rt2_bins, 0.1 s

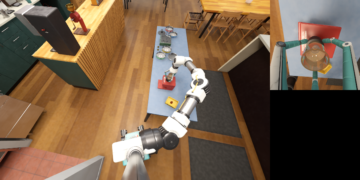R 598 -555 159, -1 0 -100, -72 -69 1, 54, tips 0 -34 199, 30 17 199, -29 17 199. Base. Camera 60 -25 1087, 46 -9 -89, -21 -98 -1

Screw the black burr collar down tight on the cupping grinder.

0 128 128 128 128 126 106 199 128 131 127 125 126 125 131 126 126 128 128 128
